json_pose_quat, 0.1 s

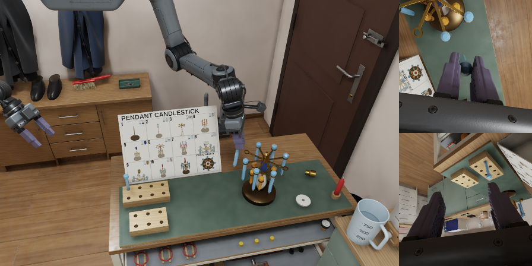R 349 -147 299, 21 57 -79, -94 34 0, 60. L 415 546 324, 7 24 -97, 96 -28 0, 19. Base. Camera 1217 373 1016, -78 3 -63, 3 100 2
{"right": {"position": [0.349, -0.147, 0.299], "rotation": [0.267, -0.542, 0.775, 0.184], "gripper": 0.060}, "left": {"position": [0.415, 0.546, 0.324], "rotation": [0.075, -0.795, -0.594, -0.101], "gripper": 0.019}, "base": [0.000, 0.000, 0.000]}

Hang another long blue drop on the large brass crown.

{"left": {"position": [0.415, 0.610, 0.337], "rotation": [0.091, -0.745, -0.653, -0.099], "gripper": 0.010}}
